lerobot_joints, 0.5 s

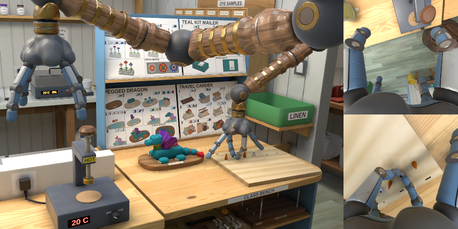R joints 71 83 -129 109 67 -58 81, 511 -432 895, -2 -2 -100, 83 -55 0, 12, tips 0 -15 179, 143 0 160, 0 16 179, -141 0 162. L joints -24 76 70 98 -77 -111 21, 676 449 1257, 0 0 -100, 0 -100 0, 195, tips 0 110 179, 110 0 179, 0 -110 179, -110 0 179. Torso joints 522. Base. Camera -66 1056 1490, 51 -82 -26, -84 -54 4
{"right_j1.pos": 70.6, "right_j2.pos": 83.3, "right_j3.pos": -129.0, "right_j4.pos": 109.1, "right_j5.pos": 67.4, "right_j6.pos": -58.0, "right_j7.pos": 81.3, "right_grip.pos": 6, "right_thumb_x.pos": 0.0, "right_thumb_y.pos": -15.4, "right_thumb_z.pos": 179.1, "right_index_x.pos": 143.4, "right_index_y.pos": 0.0, "right_index_z.pos": 159.7, "right_middle_x.pos": 0.4, "right_middle_y.pos": 16.5, "right_middle_z.pos": 179.0, "right_ring_x.pos": -141.3, "right_ring_y.pos": 0.2, "right_ring_z.pos": 161.8, "left_j1.pos": -23.7, "left_j2.pos": 75.5, "left_j3.pos": 70.2, "left_j4.pos": 98.0, "left_j5.pos": -77.4, "left_j6.pos": -111.0, "left_j7.pos": 20.6, "left_grip.pos": 100, "left_thumb_x.pos": 0.0, "left_thumb_y.pos": 109.8, "left_thumb_z.pos": 178.8, "left_index_x.pos": 109.7, "left_index_y.pos": 0.0, "left_index_z.pos": 178.8, "left_middle_x.pos": 0.0, "left_middle_y.pos": -109.8, "left_middle_z.pos": 178.8, "left_ring_x.pos": -109.8, "left_ring_y.pos": 0.0, "left_ring_z.pos": 178.8, "t1.pos": 522.2, "forward.pos": 0.0, "left.pos": 0.0, "turn_left.pos": 0.0}

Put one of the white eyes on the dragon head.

{"right_j1.pos": 70.2, "right_j2.pos": 85.5, "right_j3.pos": -126.1, "right_j4.pos": 111.6, "right_j5.pos": 69.9, "right_j6.pos": -60.5, "right_j7.pos": 82.0, "right_grip.pos": 5, "right_thumb_x.pos": 0.0, "right_thumb_y.pos": -13.9, "right_thumb_z.pos": 178.3, "right_index_x.pos": 139.5, "right_index_y.pos": 0.0, "right_index_z.pos": 163.3, "right_middle_x.pos": 0.4, "right_middle_y.pos": 13.7, "right_middle_z.pos": 178.3, "right_ring_x.pos": -142.5, "right_ring_y.pos": 0.2, "right_ring_z.pos": 160.9, "left_j1.pos": -23.7, "left_j2.pos": 75.5, "left_j3.pos": 70.2, "left_j4.pos": 98.0, "left_j5.pos": -77.4, "left_j6.pos": -111.1, "left_j7.pos": 20.5, "left_grip.pos": 100, "left_thumb_x.pos": 0.0, "left_thumb_y.pos": 109.8, "left_thumb_z.pos": 178.8, "left_index_x.pos": 109.7, "left_index_y.pos": 0.0, "left_index_z.pos": 178.8, "left_middle_x.pos": 0.0, "left_middle_y.pos": -109.8, "left_middle_z.pos": 178.8, "left_ring_x.pos": -109.8, "left_ring_y.pos": 0.0, "left_ring_z.pos": 178.8, "t1.pos": 522.1, "forward.pos": 0.0, "left.pos": 0.1, "turn_left.pos": 0.0}
